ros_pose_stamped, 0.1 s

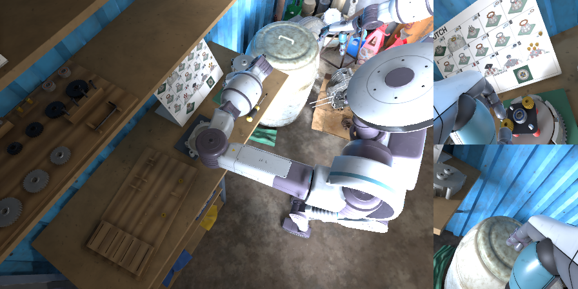R 299 -653 151, -1 0 -100, 94 -35 0, 119, tips 21 -14 152, 30 130 154, 6 130 155. L 657 -204 100, -1 -1 -100, -97 -23 1, 8, tips 24 -38 133, 26 -78 136, 8 -54 93. Base. Camera 324 556 1185, 23 -37 -90, -89 -44 -5
right_pose: {position: {x: 0.2992, y: -0.6535, z: 0.1514}, orientation: {x: 0.821, y: 0.570, z: -0.004, w: 0.000}}
right_gripper: {position: 0.1190}
right_thumb: {thumb_x: 0.0213, thumb_y: -0.0136, thumb_z: 0.1519}
right_index: {index_x: 0.0299, index_y: 0.1296, index_z: 0.1536}
right_middle: {middle_x: 0.0058, middle_y: 0.1303, middle_z: 0.1545}
left_pose: {position: {x: 0.6568, y: -0.2045, z: 0.0999}, orientation: {x: 0.784, y: -0.621, z: 0.002, w: 0.008}}
left_gripper: {position: 0.0077}
left_thumb: {thumb_x: 0.0239, thumb_y: -0.0381, thumb_z: 0.1329}
left_index: {index_x: 0.0261, index_y: -0.0784, index_z: 0.1356}
left_middle: {middle_x: 0.0080, middle_y: -0.0540, middle_z: 0.0927}
base: {forward: 0.0000, left: 0.0000, turn_left: 0.000}

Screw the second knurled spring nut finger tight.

right_pose: {position: {x: 0.2992, y: -0.6535, z: 0.1514}, orientation: {x: 0.821, y: 0.570, z: -0.003, w: 0.000}}
right_thumb: {thumb_x: 0.0212, thumb_y: -0.0135, thumb_z: 0.1519}
left_pose: {position: {x: 0.6552, y: -0.2057, z: 0.0992}, orientation: {x: 0.903, y: -0.429, z: -0.001, w: -0.004}}
left_gripper: {position: 0.0080}
left_thumb: {thumb_x: 0.0238, thumb_y: -0.0381, thumb_z: 0.1329}
left_index: {index_x: 0.0261, index_y: -0.0788, index_z: 0.1348}
left_middle: {middle_x: 0.0080, middle_y: -0.0540, middle_z: 0.0929}
